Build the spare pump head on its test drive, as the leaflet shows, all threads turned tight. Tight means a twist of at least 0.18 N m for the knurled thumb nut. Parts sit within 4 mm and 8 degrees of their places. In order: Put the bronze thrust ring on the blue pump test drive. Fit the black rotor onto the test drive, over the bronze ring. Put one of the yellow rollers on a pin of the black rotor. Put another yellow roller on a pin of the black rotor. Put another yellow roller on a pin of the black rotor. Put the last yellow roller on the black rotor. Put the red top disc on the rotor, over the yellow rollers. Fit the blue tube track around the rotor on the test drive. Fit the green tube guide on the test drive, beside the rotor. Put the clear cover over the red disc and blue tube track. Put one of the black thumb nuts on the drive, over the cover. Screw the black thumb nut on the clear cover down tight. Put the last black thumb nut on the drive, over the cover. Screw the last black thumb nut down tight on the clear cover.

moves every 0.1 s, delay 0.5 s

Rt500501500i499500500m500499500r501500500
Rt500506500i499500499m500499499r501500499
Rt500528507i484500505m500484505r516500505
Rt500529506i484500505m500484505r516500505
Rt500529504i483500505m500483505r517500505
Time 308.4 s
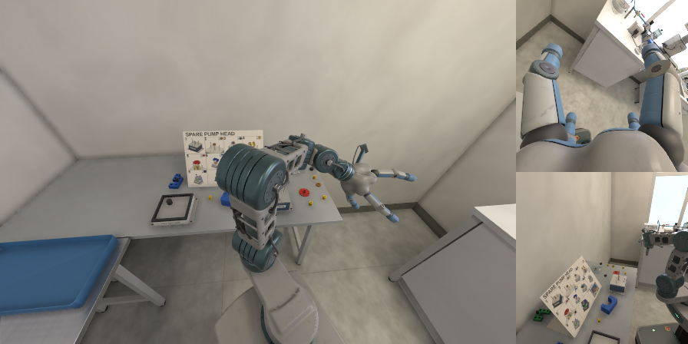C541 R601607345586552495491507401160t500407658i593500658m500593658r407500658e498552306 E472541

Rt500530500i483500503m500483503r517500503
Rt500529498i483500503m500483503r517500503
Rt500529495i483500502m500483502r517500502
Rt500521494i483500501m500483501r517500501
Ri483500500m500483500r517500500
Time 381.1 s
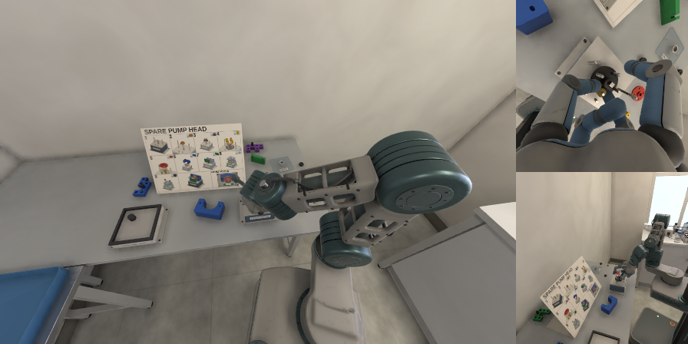C549 R501645338501591542599493511012t500484656i562500658m500514658r524500598e556549291 E512549

hold
Rm500502499
hold
hold
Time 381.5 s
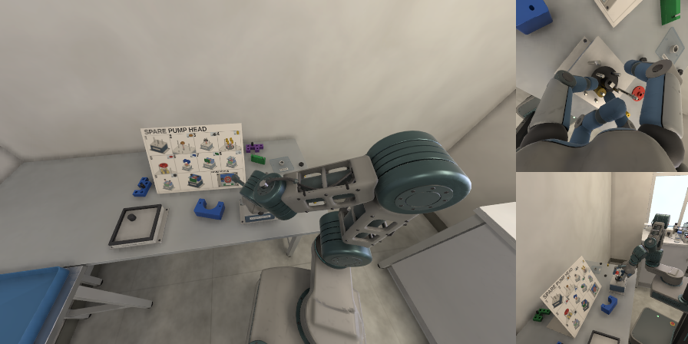C549 R501646338502591542599493511024t500476656i562500658m500519658r524500598e556549291 E512549

R500495499
R501488497
R504479496500500501500
R511475496499501501500
R530488500496503503500
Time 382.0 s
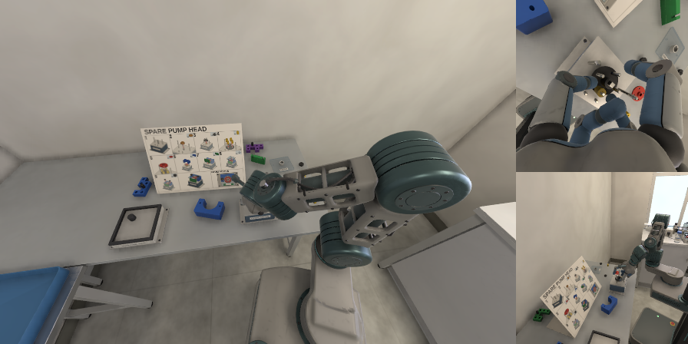C549 R501646338502591542599493511028t500476658i562500658m500524657r524500598e556549291 E512549

R547505505493504504500
R557514512495505504500e535499472
R557516518499505503500e523496470
R554517524506505502500e512497476
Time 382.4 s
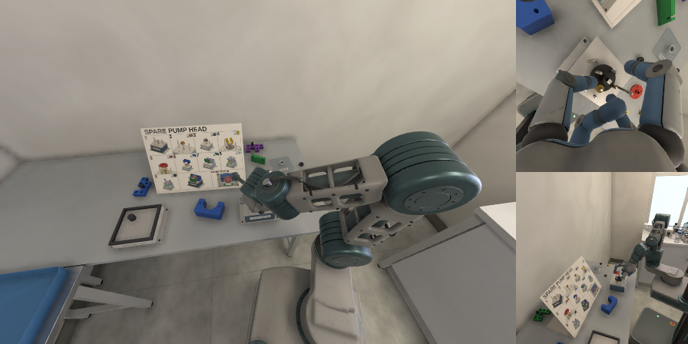C549 R503639337501591542599494511029t500476658i562500658m500524657r524500598e563549290 E512549

R548517532512505501500e504499484
R544516538517505500500e496502493
R541514540520505499500e491504501
R535512538520505498500e487506508
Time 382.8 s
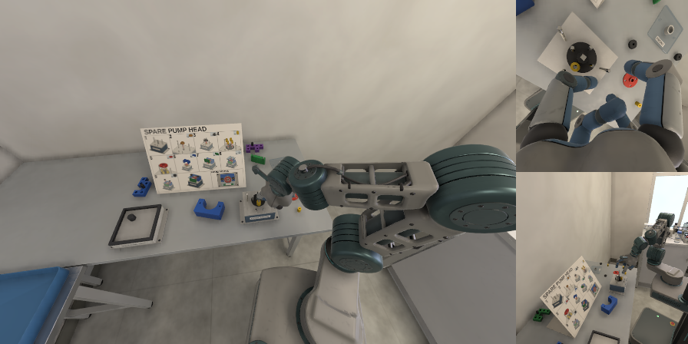C549 R522641340499593536600500505029t500476658i562500658m500524657r524500598e577549280 E512549

R528511534519504498500e485508513
R522508528516503499500
R517506522513502499500
R511504516509501499500
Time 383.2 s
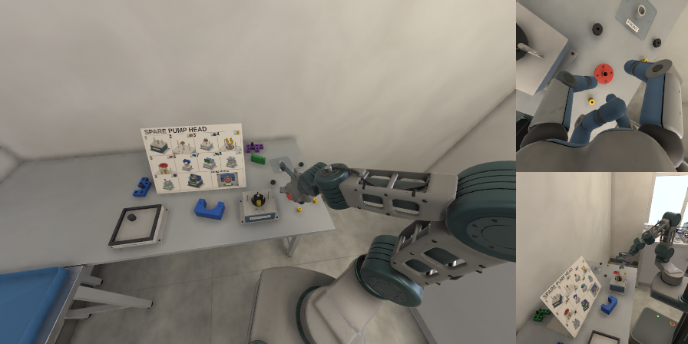C549 R543648355501585552600501497029t500476658i562500658m500524657r524500598e576550276 E512549

R506503510506500499500
R503501504
R501500501
hold
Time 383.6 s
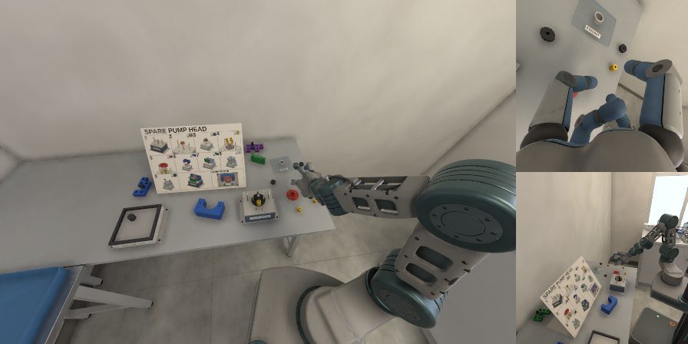C549 R555652369506570571600500491029t500476658i562500658m500524657r524500598e571553282 E512549

hold
hold
hold
hold
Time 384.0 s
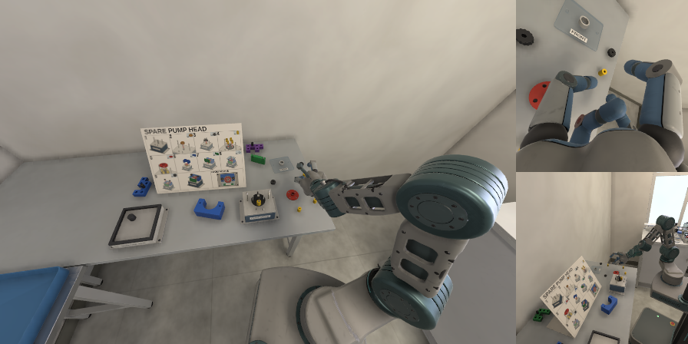C549 R558653372507565576600500491029t500476658i562500658m500524657r524500598e570554285 E512549

R500503504501500500500
R501505510502500500500
R502509519503501500500
R502513525505501500500
R502517528505500500500
R502519527505500500500
R502519521
R501518514
